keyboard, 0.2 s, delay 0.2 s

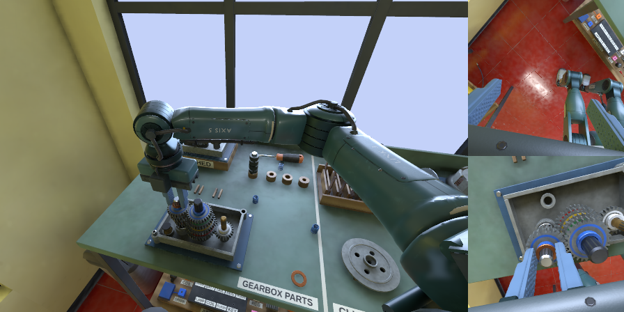R -135 373 309, 0 100 1, 97 0 -25, 25. L -445 226 60, 0 100 -1, 94 0 34, 110. Base. Head -20 38. Camera 496, 0 61 79, 100 0 0

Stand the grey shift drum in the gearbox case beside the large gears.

R> r7 z10
